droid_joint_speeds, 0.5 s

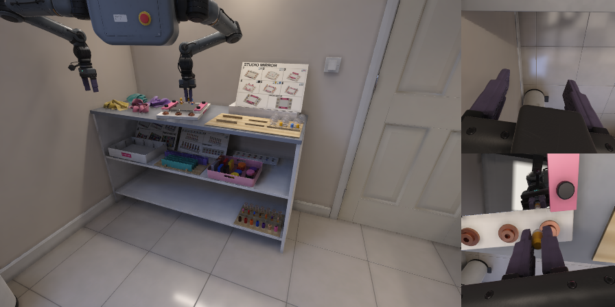R joints 76 34 -112 124 -71 -26 2, 291 -142 936, 0 0 -100, -7 -100 0, 15. L joints 87 89 -111 121 -69 -12 87, 301 450 991, 0 0 -100, -53 -85 0, 76. Torso joints 712. Base. Camera -1108 -375 1239, 90 -2 -44, -2 -100 1

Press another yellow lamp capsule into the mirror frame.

[0.13, -0.75, -0.11, -0.30, 0.05, 0.19, 0.01, 1.00, 0.00, 0.00, 0.00, 0.00, 0.00, 0.00, 0.00, 0.19, 0.000, 0.000, 0.000, 0.000]
